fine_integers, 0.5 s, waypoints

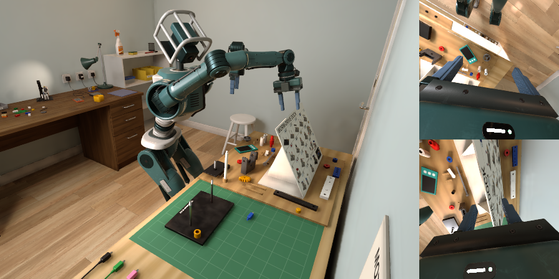R 584 -101 305, 25 -7 -97, 94 -22 26, 54. L 293 118 307, 0 0 -100, 0 100 0, 110. Base. Camera 547 -1219 637, -25 87 -42, 96 29 3
58439,-10119,30517,22915,18159,2319,5428,29295,11780,30690,4,31415,-9,11000,0,0,0

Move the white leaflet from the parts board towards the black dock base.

59053,-9740,30606,23102,17817,2406,5428,29287,11688,30685,-2,31417,-3,11000,-23,5,-1
